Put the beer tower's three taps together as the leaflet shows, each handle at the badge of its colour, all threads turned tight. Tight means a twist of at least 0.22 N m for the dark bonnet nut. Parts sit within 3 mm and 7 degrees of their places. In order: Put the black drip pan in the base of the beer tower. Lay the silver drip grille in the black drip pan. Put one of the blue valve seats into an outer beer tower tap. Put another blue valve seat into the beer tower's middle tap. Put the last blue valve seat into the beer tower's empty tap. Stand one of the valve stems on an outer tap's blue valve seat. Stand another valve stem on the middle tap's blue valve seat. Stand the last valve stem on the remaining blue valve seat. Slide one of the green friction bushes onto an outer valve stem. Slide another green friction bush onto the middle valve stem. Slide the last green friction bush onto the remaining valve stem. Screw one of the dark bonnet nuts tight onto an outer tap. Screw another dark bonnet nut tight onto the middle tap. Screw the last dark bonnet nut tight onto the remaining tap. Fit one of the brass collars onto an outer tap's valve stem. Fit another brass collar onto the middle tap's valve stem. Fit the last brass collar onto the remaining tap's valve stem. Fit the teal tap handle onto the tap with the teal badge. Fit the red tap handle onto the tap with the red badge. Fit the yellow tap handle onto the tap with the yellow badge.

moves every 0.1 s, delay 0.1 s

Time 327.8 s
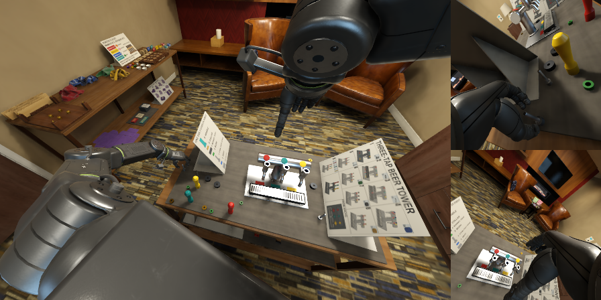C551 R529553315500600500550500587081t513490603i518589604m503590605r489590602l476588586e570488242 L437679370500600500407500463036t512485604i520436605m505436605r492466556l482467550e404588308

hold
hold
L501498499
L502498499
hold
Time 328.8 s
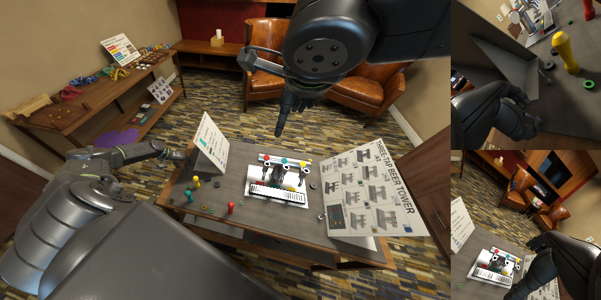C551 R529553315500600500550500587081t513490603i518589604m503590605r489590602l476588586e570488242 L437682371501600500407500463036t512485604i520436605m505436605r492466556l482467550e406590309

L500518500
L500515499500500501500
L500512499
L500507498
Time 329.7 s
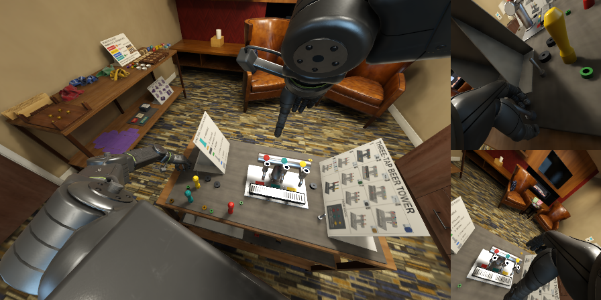C551 R529553315500600500550500587081t513490603i518589604m503590605r489590602l476588586e570488242 L437689371500600500407500463035t512484604i520437605m505437605r492466556l482467550e412596309

Li500505500m500505500
Lt500496500i500505500m500505500
Lt500497500i500505500m500505500
Lt500497500i500505500m500505500
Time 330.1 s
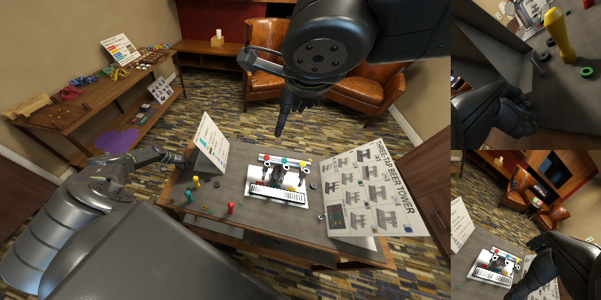C551 R529553315500600500550500587081t513490603i518589604m503590605r489590602l476588586e570488242 L437689371500600500407500463023t513479604i520443605m505443605r492466556l482467550e412596309

Lt500496500i500505500m500505500
Lt500496500i500505500m500505500
Lt500496500i500505500m500505500
Lt500496500i500506500m500505500
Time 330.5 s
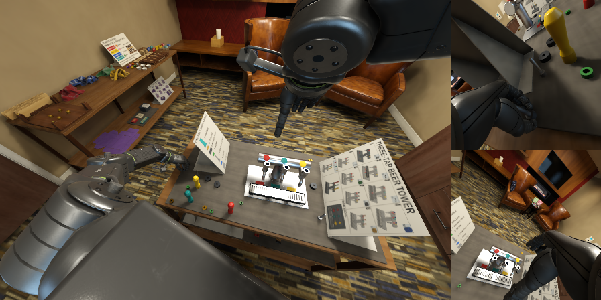C551 R529553315500600500550500587081t513490603i518589604m503590605r489590602l476588586e570488242 L437689371500600500407500463013t513475604i520449606m505450605r492466556l482467550e412596309

Lt500498500m500505500
Li500502499m500501499
Lt501492498i499503498m500502498r500500498l500500499
Lt501488496i499504498m500503497l501500498
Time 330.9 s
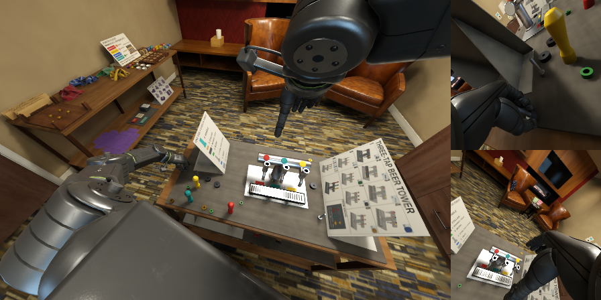C551 R529553315500600500550500587081t513490603i518589604m503590605r489590602l476588586e570488242 L437689371500600500407500463011t513475605i520451605m505451605r492466556l482467550e412596309

L501497499i499505498m500504498r500500497
L500486501t501489497i499506498m500505498l501500498
L498472505r500500498l500500498
L495456514500502500500r500500498l500500498
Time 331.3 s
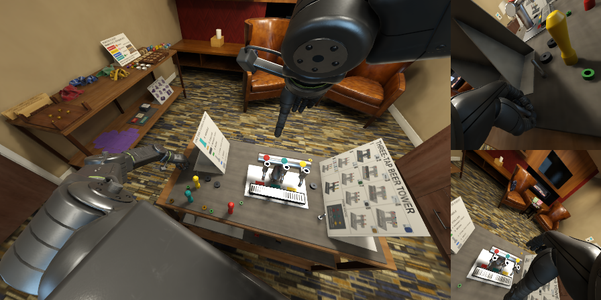C551 R529553315500600500550500587081t513490603i518589604m503590605r489590602l476588586e570488242 L437685372500600500407500463010t513473604i520451605m506451605r492466553l483467548e409593309

L493444522500503500500
L494435527500505500500r500500498l500500498e490467512
L497432528500505500500e494468514
L502431527500506499500r500500498l500500498e498471513
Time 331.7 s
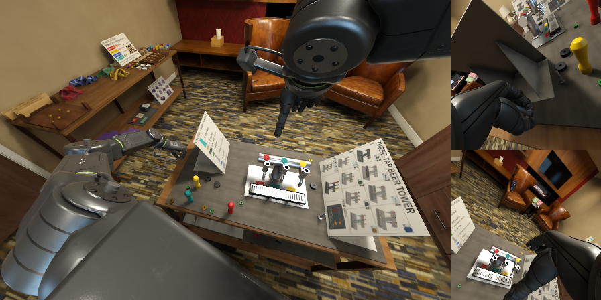C551 R529553315500600500550500587081t513490603i518589604m503590605r489590602l476588586e570488242 L435663381499600500405499468010t513473604i520451605m506451605r492466550l482467545e404581313

L507431525500506499500
L515431521500506500500r499499498l500499499
L524432517500506500500
L536437511500507500500
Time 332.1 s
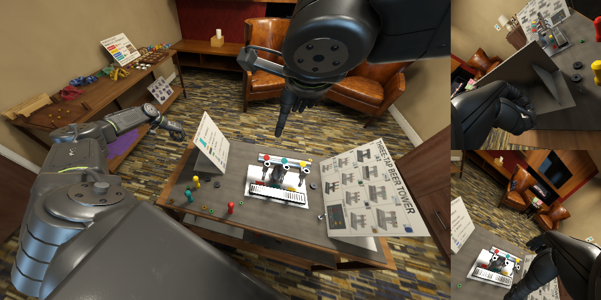C551 R529553315500600500550500587081t513490603i518589604m503590605r489590602l476588586e570488242 L439639390500600500403500475010t513473604i520451605m506451605r491466548l482466544e404573317

L546444504500507500500
L555454496500507500500t502490497r500499499l500499499
L562463489500507499500
L567473483500508499500e514497511
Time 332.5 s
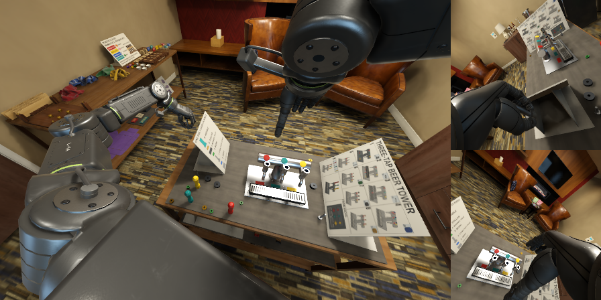C551 R529553315500600500550500587081t513490603i518589604m503590605r489590602l476588586e570488242 L458621390499600500401499483010t513473604i520451605m506452605r491465548l482465543e407569320

L569482478500508499500
L569490474500508500500
L569496472500507500500
L569501469500507499500
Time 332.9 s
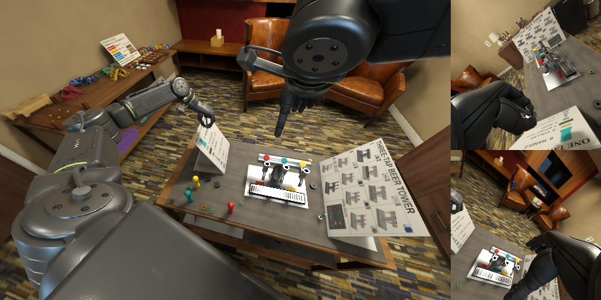C551 R529553315500600500550500587081t513490603i518589604m503590605r489590602l476588586e570488242 L482617381499600500400499493010t513474604i520451605m506452605r491465547l482465543e414570324

L568504468500507499500
L567508467500507499500e532511513
L565511466500507499500e535511513
L565514465500507499500
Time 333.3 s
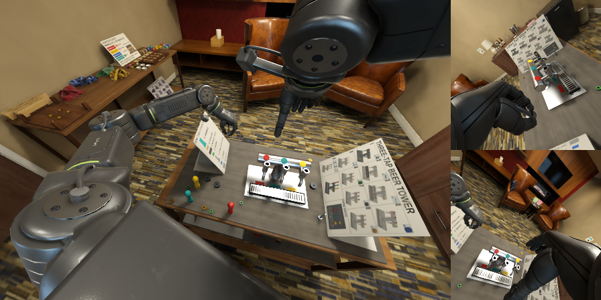C551 R529553315500600500550500587081t513490603i518589604m503590605r489590602l476588586e569488242 L507620370500600500400500502010t513474604i520451605m506452605r491465547l482465543e424574329

L564516464500507500500
L563518463500506500500
L561519462500505499500
L557521463501505499500
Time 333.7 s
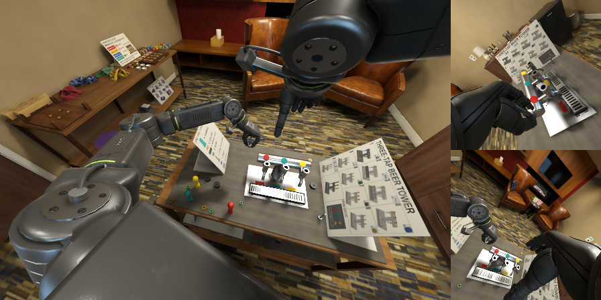C551 R529553315500600500550500587081t513490603i518589604m503590605r489590602l476588586e569488242 L529626357499600500400499510010t513474604i520451605m506452605r491465547l482465543e439580331

L551522465501504499500e541513500
L536523475
L520522485
L507515494
